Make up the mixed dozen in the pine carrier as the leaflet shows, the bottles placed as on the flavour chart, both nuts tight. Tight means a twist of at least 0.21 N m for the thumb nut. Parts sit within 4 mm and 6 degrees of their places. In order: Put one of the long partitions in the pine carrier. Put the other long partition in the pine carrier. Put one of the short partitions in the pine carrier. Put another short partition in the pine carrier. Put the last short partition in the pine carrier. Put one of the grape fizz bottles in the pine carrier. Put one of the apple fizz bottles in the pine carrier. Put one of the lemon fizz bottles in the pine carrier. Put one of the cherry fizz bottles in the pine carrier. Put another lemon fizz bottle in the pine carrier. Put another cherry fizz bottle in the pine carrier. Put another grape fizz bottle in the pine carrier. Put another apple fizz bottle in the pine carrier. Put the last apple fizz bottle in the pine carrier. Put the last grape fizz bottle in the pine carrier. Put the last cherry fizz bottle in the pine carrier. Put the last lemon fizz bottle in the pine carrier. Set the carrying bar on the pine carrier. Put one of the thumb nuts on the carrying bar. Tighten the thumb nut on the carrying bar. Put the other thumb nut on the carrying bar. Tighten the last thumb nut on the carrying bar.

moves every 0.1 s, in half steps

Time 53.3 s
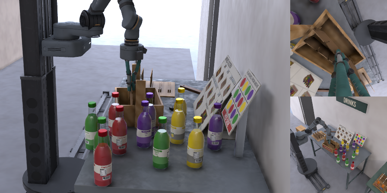C518 R486628683500600501400500492008e465510716

R500542503
R500544503
R500558503
R506506494501500501500
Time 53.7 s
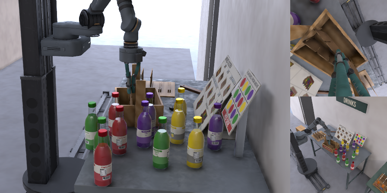C518 R486630683501600497400501492008e466512715

R507506493501500501500
hold
hold
R500504497
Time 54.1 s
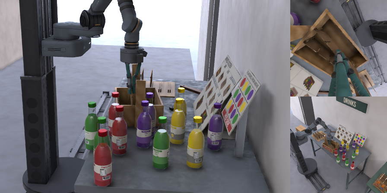C518 R487630682501600498400501493008e466512715

R501504499
R501502499
R501500499
R501494499
R500484500500498500500
